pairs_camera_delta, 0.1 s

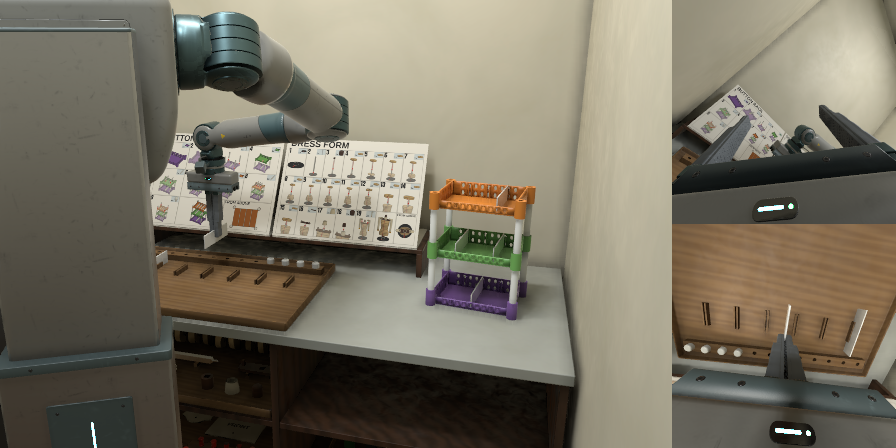R -324 21 1668, 0 96 29, -95 -9 28, 2. L -585 -145 1470, 37 -60 71, 38 -61 -70, 128. Base. Camera 624, 0 -96 -28

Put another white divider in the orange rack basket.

R: position x=+67 y=-18 z=-23 rotation rx=-0.6 ry=+0.6 rz=-0.3 grip=-2 | L: position x=+0 y=+0 z=+0 rotation rx=+0.0 ry=-0.1 rz=+0.0 | base forward=+0 left=+0 turn_left=+0.0
